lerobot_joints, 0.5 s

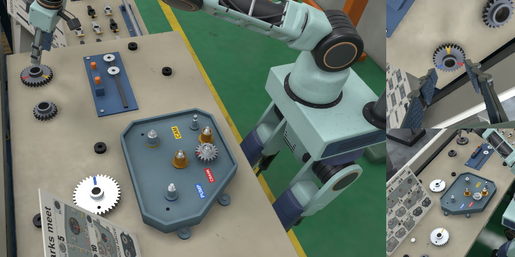R joints 16 67 -45 51 51 56 -24, 671 -417 116, 30 -17 -94, 50 86 0, 58. Torso joints 405. Base. Camera 605 551 828, -27 -60 -75, -94 34 7
{"j1.pos": 15.8, "j2.pos": 67.3, "j3.pos": -45.3, "j4.pos": 51.1, "j5.pos": 51.1, "j6.pos": 56.1, "j7.pos": -24.1, "grip.pos": 42, "t1.pos": 404.9, "forward.pos": 0.0, "left.pos": 0.0, "turn_left.pos": 0.0}

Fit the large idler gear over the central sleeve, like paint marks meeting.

{"j1.pos": 21.9, "j2.pos": 80.1, "j3.pos": -46.9, "j4.pos": 31.8, "j5.pos": 50.5, "j6.pos": 54.5, "j7.pos": -7.6, "grip.pos": 42, "t1.pos": 405.0, "forward.pos": 0.0, "left.pos": 0.0, "turn_left.pos": 0.0}
